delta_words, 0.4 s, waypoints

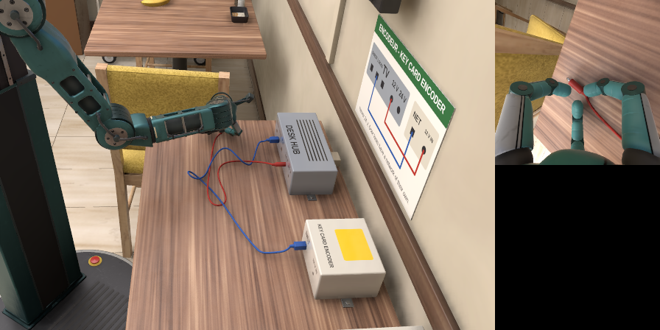R -24 837 1223, 1 86 51, -1 51 -86, 23, tips 0 -20 136, 17 10 136, -17 10 136. Base. Camera 855, 4 62 78, 100 -7 0

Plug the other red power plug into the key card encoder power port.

R right 1 down 15 tipaway 0 close 1t500500500i500500500m500500500 B500500500
